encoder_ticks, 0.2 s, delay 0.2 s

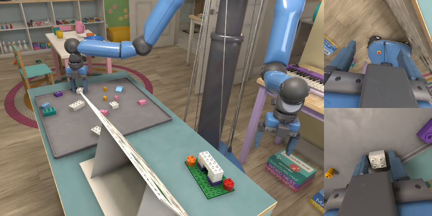R joints 65 24 73 0 -97 -85, 292 -667 822, 0 1 -100, 34 -94 0, 47. L joints 2 10 100 0 -110 -2, 491 227 866, 0 0 -100, 0 -100 0, 94. Torso joints 700. Base. Camera 1198 21 1394, -82 -23 -53, -29 96 4
2787,2318,2873,2050,950,1080,47,2067,2163,3187,2048,794,2029,94,700,0,0,2048

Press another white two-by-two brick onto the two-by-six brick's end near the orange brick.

2786,2315,2878,2048,951,1081,7,2067,2163,3187,2048,794,2029,94,700,0,0,2048
